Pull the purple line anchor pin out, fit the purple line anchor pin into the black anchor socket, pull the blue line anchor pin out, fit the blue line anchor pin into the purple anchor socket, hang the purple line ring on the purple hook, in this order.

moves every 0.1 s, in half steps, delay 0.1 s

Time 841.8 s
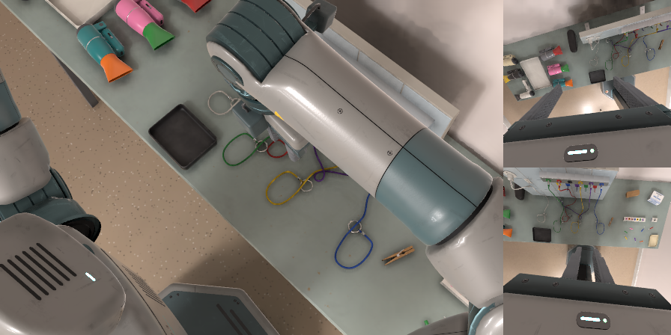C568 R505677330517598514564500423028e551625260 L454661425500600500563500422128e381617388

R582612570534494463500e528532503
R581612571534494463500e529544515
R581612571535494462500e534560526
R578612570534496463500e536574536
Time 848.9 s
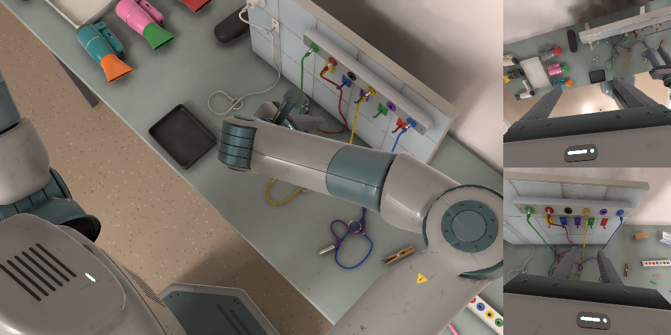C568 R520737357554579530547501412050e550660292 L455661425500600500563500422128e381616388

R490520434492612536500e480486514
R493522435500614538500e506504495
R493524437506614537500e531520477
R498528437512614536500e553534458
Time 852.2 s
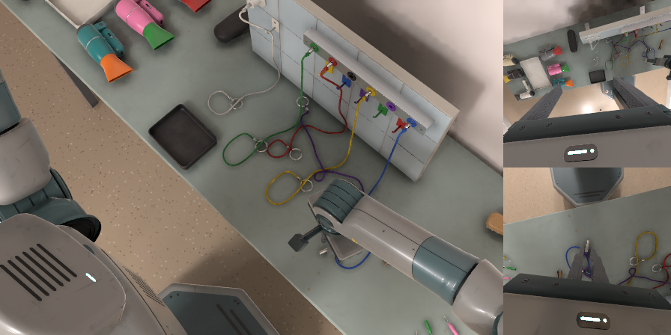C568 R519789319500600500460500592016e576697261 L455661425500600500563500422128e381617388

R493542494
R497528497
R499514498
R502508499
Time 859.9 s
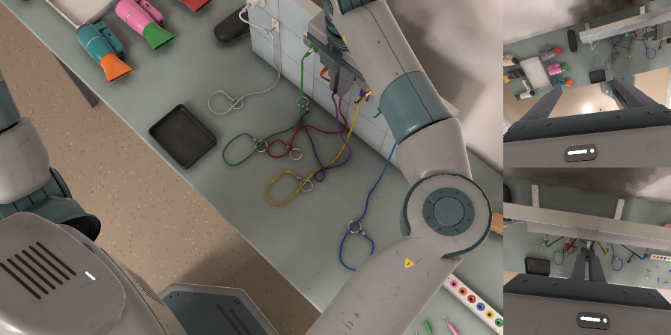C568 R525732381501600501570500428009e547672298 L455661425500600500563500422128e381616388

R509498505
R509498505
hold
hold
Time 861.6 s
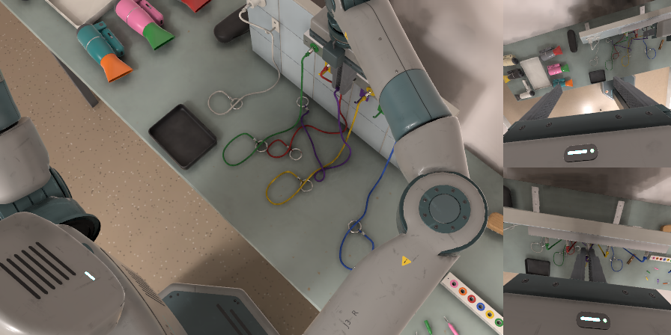C568 R526732383501600501570500428009e547672299 L455661425500600500563500422128e381616388

hold
hold
hold
R504498500
R509498505
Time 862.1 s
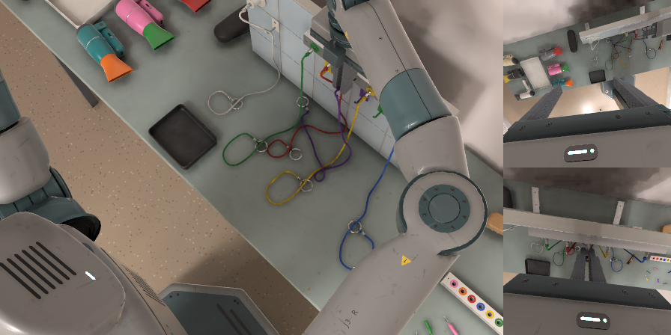C568 R527732383501600501570500428009e547672299 L455661425500600500563500422128e381616388

R512498508
R512498508
hold
R505498502502500499514
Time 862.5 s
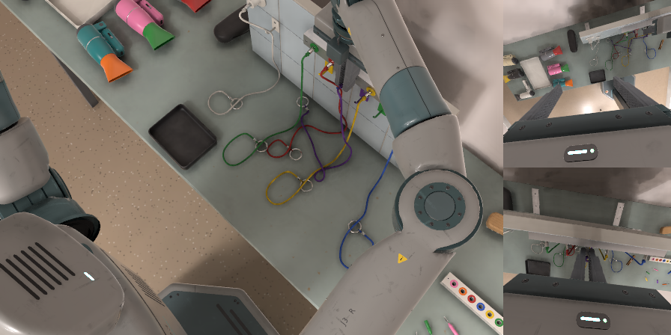C568 R528732384501600501570500428009e545672300 L454661425500600500563500422128e381616388

R504498498502500499507
R498498495
R485498482
R472498471
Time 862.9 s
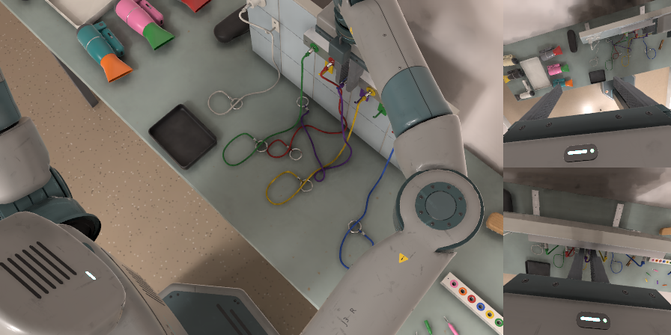C568 R528732384501600501570500428016e546672300 L455661425500600500563500422128e381616388

R466498465
R470498468
R481498478
R490498487
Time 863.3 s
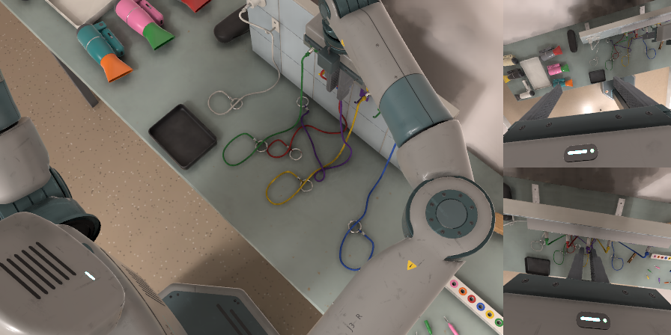C568 R523732379501600502570500428016e549671297 L455661425500600500563500422128e381616388

hold
hold
R500498496500500500485
hold
hold
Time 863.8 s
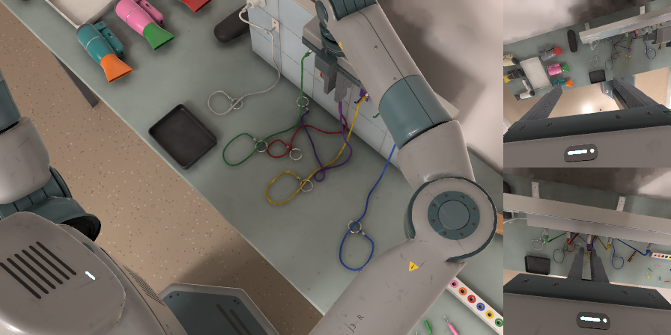C568 R523732379501600501570500428003e549671297 L455661425500600500563500422128e381616388

hold
hold
R505498502
R510498508
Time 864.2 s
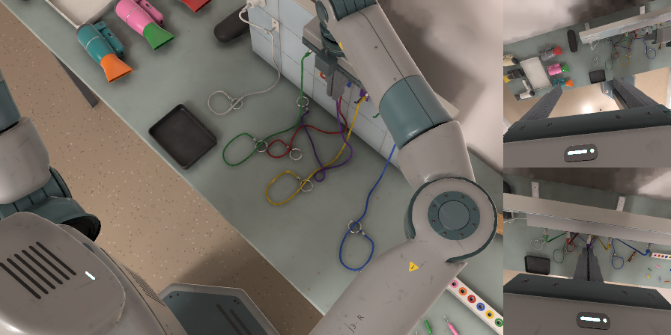C568 R523732379501600501570500428002e549671297 L455661425500600500563500422128e381616388

R515498513
R517498514
R517498512
hold
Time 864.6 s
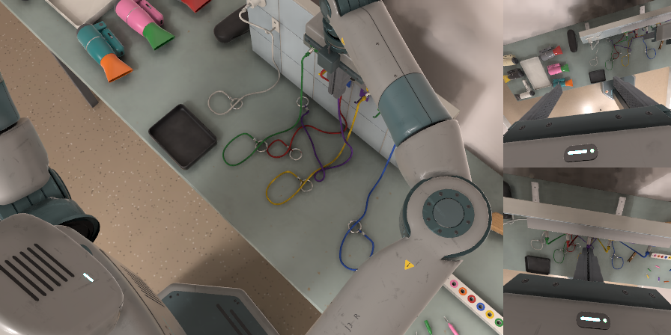C568 R524732380500600500570500429002e547672299 L454661425500600500563500422128e381616388

hold
hold
hold
hold
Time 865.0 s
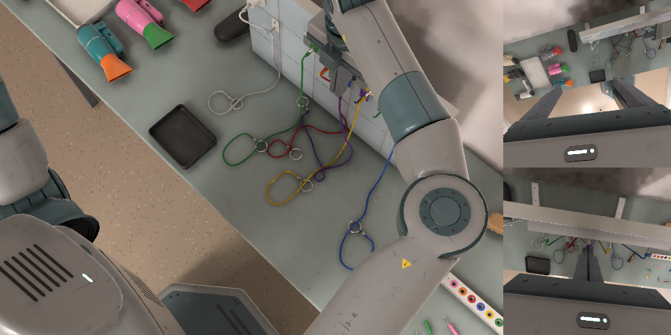C568 R525732381500600500570500429002e547672299 L454661425500600500563500422128e381616388

hold
hold
R504498498
R500498496503500497520
R499498494
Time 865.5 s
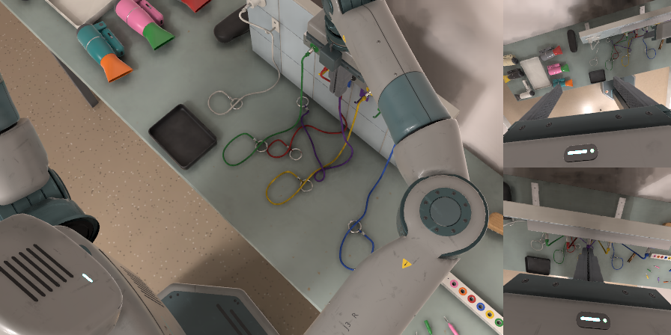C568 R524732381500600500570500429005e548672298 L454661425500600500563500422128e381616388

hold
hold
R496492495
R495482494e495488502
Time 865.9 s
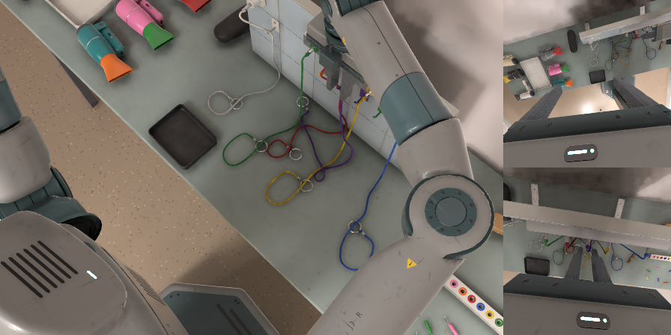C568 R525732380501600501570500429022e548671298 L455661425500600500563500422128e381616388

R494472492e495480498
R496458482505500496503
R501450473511500491500
R513450461518500481500
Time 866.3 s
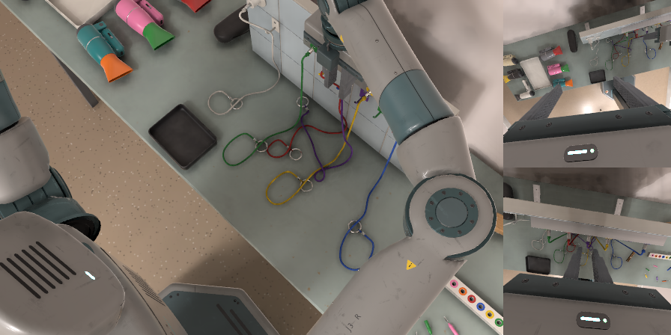C568 R524727379503600503570500429025e549667296 L455661426500600500563500422128e381616388

R526460451526500475500
R541476440533500467500
R554490429539500460500
R565498420544500456500
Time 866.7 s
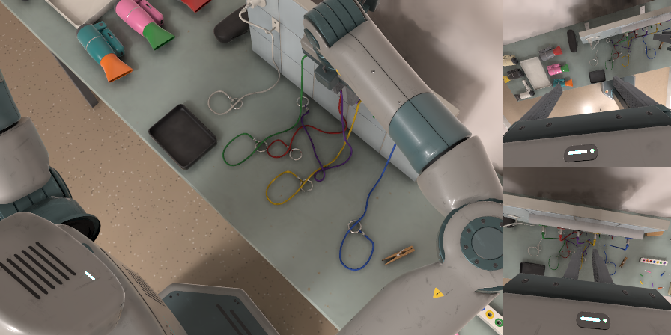C568 R531722369524594523570500428025e558660282 L455661425500600500563500422128e381616388

R569502416545500453500
R565502420544500456500
R558504430537500461500
R551510448528500470500
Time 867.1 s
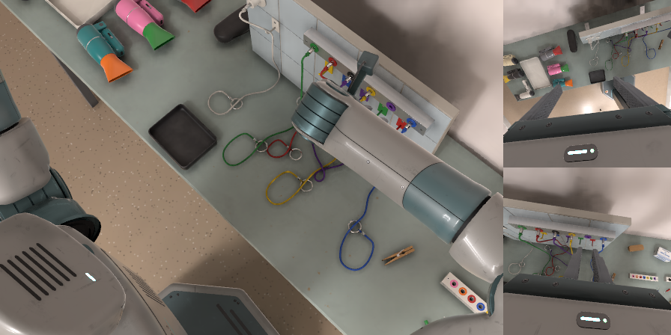C568 R541723358543579543570500428025e568658266 L455661425500600500563500422128e381617388

R549518467520500480500
R548530489510500489500
R546540505
R541542517
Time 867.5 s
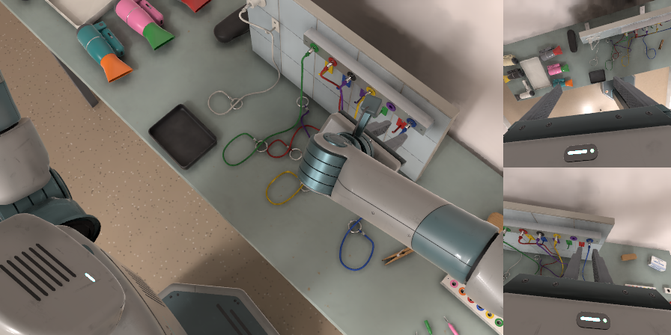C568 R550728355550571549570500429025e572662260 L455661425500600500563500422128e381617388

R533538520502500499495
R523528516
R513518509502500499480
R506508504
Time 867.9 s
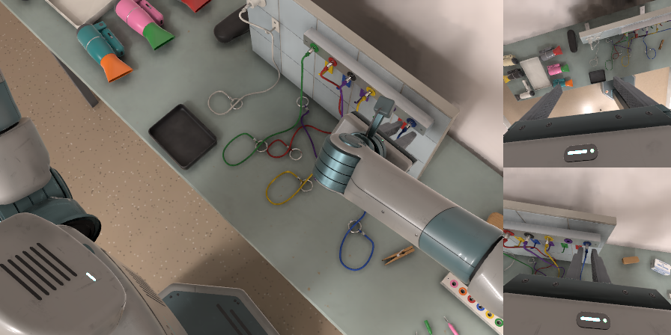C568 R553732358550571550570500429009e573667261 L454661425500600500563500422128e381617388

hold
hold
hold
hold
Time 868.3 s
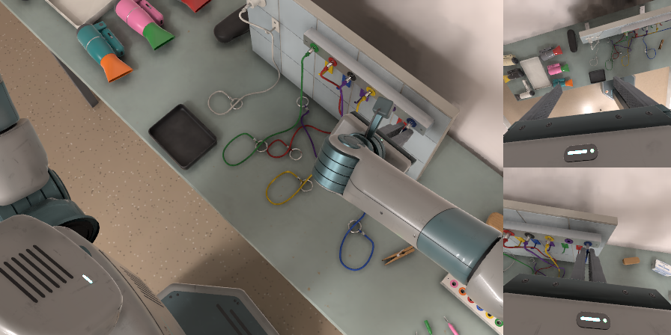C568 R553732358550570550570500429009e573667261 L454661425500600500563500422128e381617388

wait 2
R504502498
R500498496
hold
R500498496498502501514
R500498496500500500507
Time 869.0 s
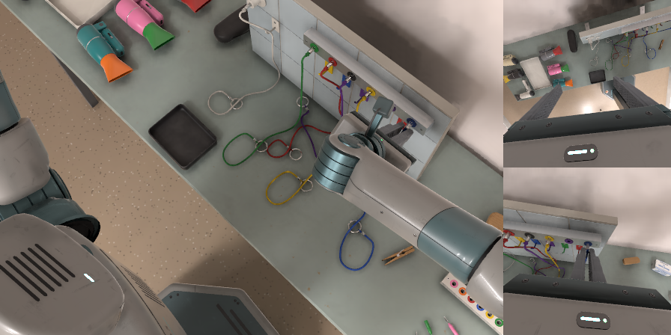C568 R553732358550570550570500429009e573667261 L455661425500600500563500422128e381617388

R500498496500500500500
hold
R499498498
R503500501
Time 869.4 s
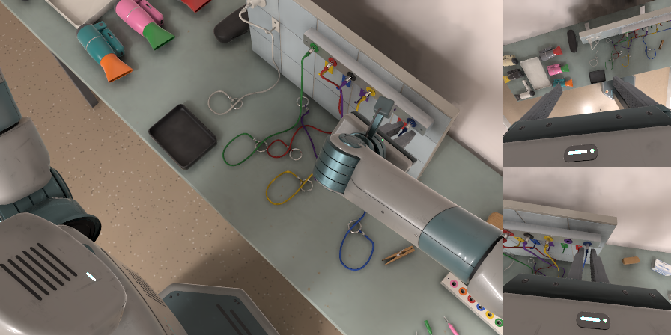C568 R553732358550571550570500429016e573667261 L455661425500600500563500422128e381617388

R506504504
R508504503
R504502500
hold
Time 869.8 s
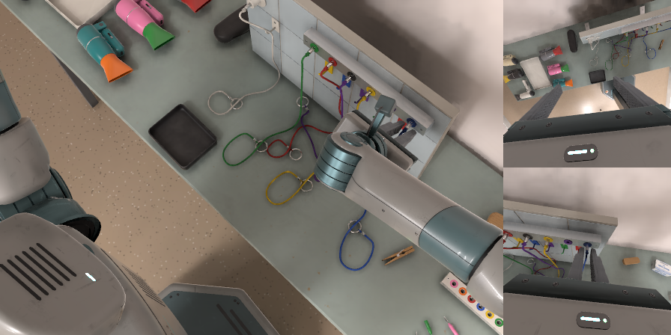C568 R554733359550571550570500429016e573667261 L455661425500600500563500422128e381617388

hold
R498498496500500500485
hold
hold
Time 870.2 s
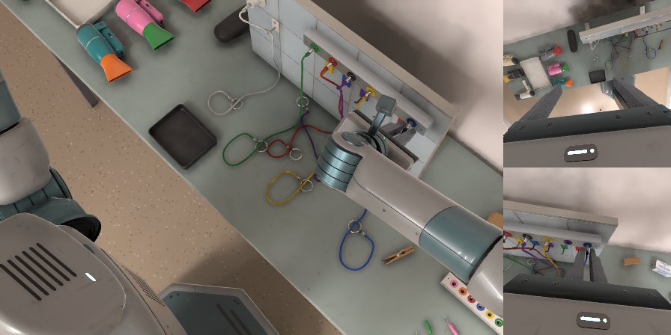C568 R554733359550571550570500429009e573667261 L454661425500600500563500422128e381617388

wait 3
R497498493
R493498490
R487498482
R479498474
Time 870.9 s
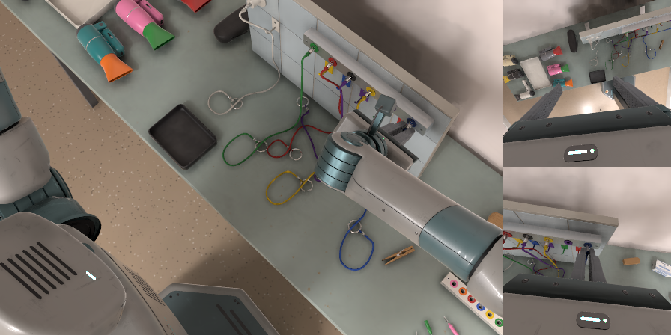C568 R554733359551570550570500429009e573667261 L455661426500600500563500422128e381616388

R469498466
R460498461
R455498468
R451498483
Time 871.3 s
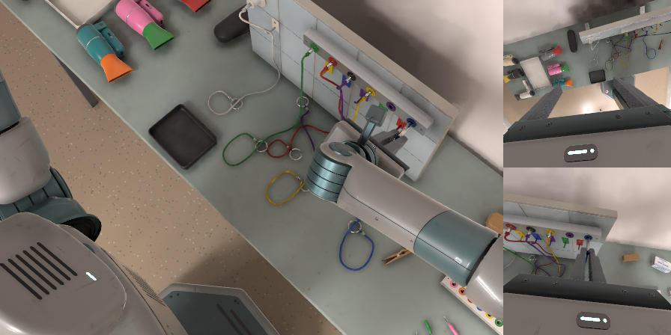C568 R547733353551571550570500429009e573667261 L454661425500600500563500422128e381616388

R447500509
R448500530
R463498543
R481498546
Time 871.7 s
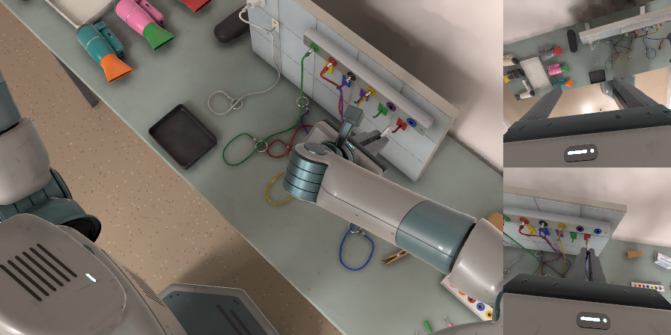C568 R540733357551571549570500428009e569666269 L455661425500600500563500422128e381617388

R501498535
R511498524
R516498515
R514498511
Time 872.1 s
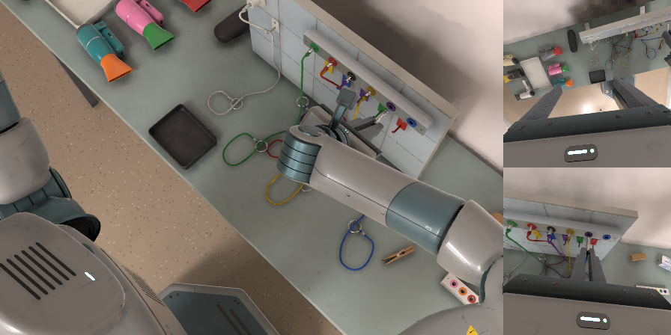C568 R541733363550571549570500428009e567667272 L455661425500600500563500422128e381616388

R512498512
R510496508
R507496506
hold
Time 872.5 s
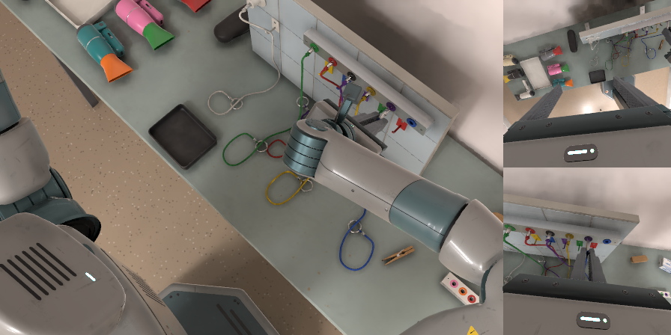C568 R543733365550571549570500429009e567667272 L454661425500600500563500422128e381616388

hold
R501498497
hold
hold
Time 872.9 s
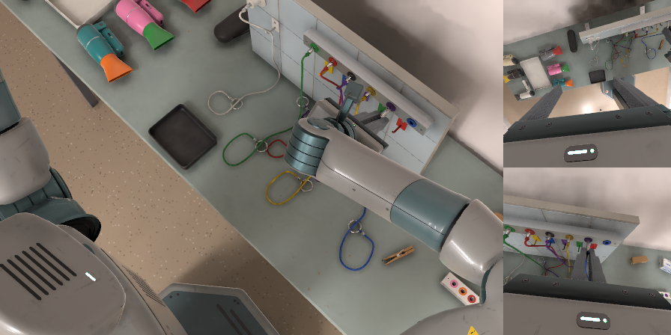C568 R543733365550571550570500429009e567667272 L455661425500600500563500422128e381616388

hold
R508498503
R513498509
R514498511
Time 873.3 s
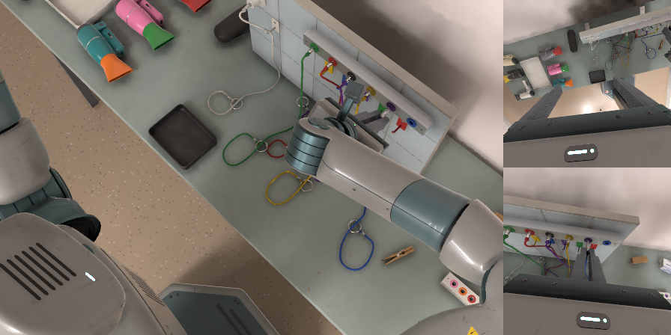C568 R544733366550571549570500429009e567667272 L454661425500600500563500422128e381616388

R512498508500500500514
R508498503500500500507
R500498496
R485498482
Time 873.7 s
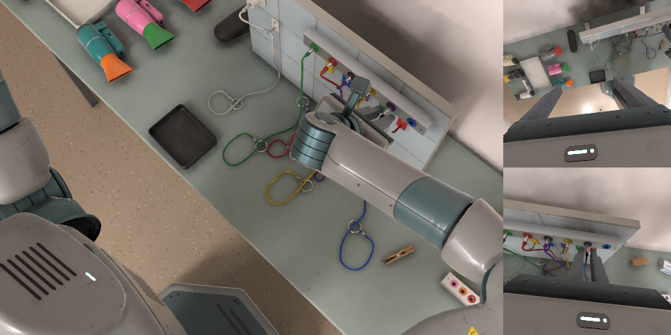C568 R545733367550571549570500429016e568668272 L455661425500600500563500422128e381616388

R472496471
R471498469
R476498476
R486498484
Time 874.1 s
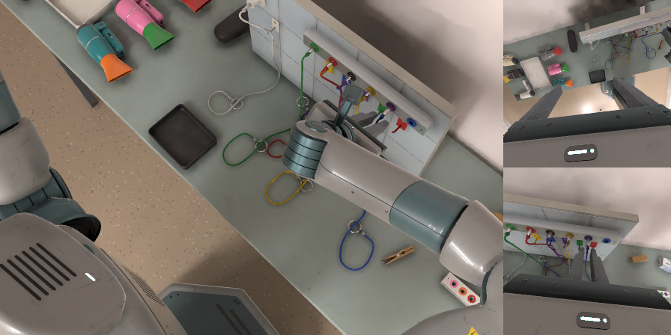C568 R541733363550571550570500429016e567667272 L454661425500600500563500422128e381616388

hold
hold
hold
R499498498502500499485
hold
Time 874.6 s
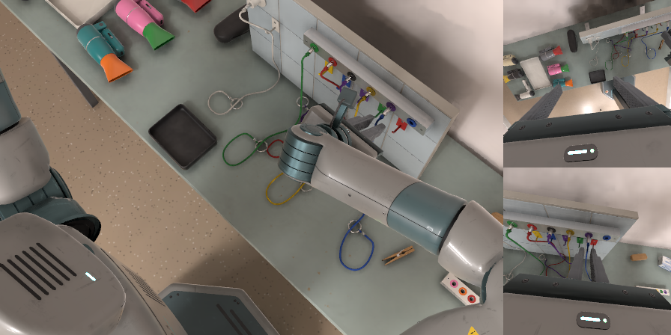C568 R540733362550571549570500429014e567667272 L455661425500600500563500422128e381616388

hold
hold
R501498497
R508498503
R513498509
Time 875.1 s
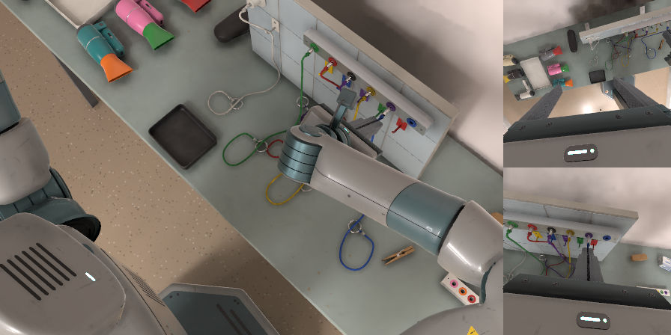C568 R540733362550571550570500429003e567667272 L455661425500600500563500422128e381616388

R519498513
R520498515
R519498513
hold
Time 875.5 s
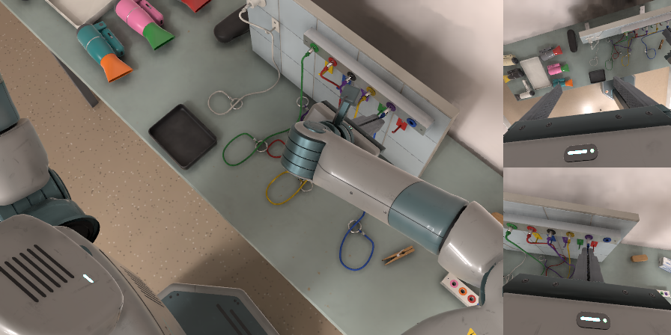C568 R542733364550571550570500429003e567667272 L454661425500600500563500422128e381617388

hold
hold
hold
hold
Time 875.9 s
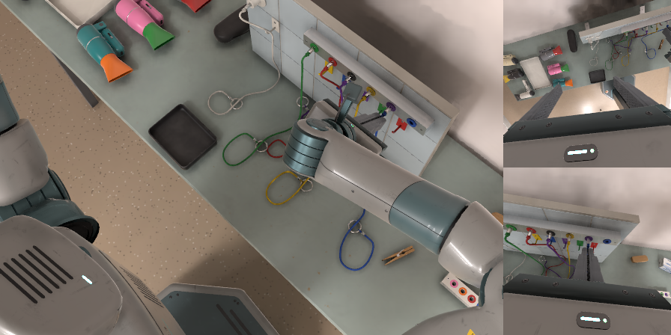C568 R542733364550571550570500429003e567667272 L454661425500600500563500422128e381617388

hold
hold
hold
hold
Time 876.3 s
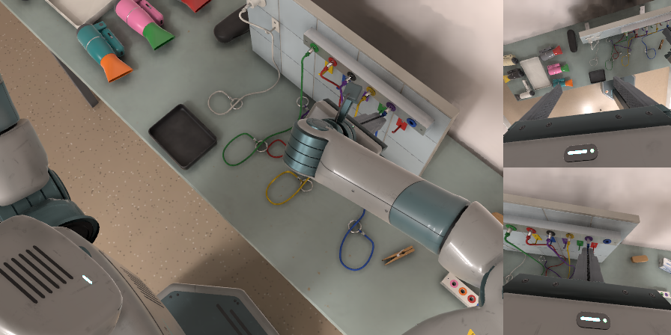C568 R542733364550571549570500429003e567667272 L454661425500600500563500422128e381617388

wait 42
R506500499
R500500496501502497522
R499500494
hold
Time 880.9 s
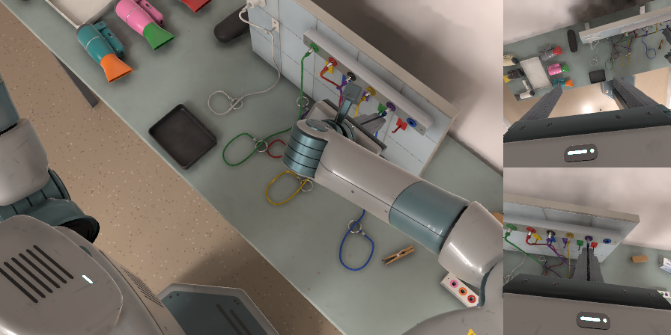C568 R543733364550571549570500428025e567667272 L455661426500600500563500422128e381617388

R497496493
R497492493
R491486489
R484480483
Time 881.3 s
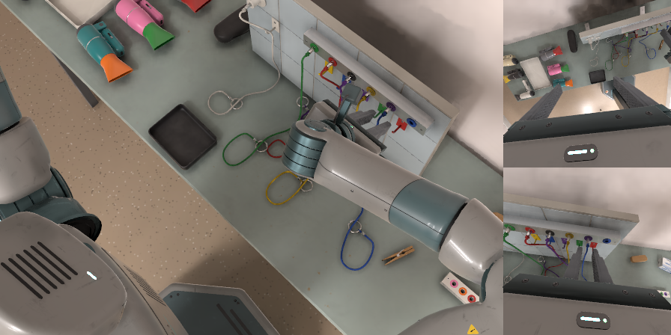C568 R542733364551571549570500428025e567667272 L454661425500600500563500422128e381616388

R470472477e492474501
R459468473
R450476477501498502500
R447492485499496503521
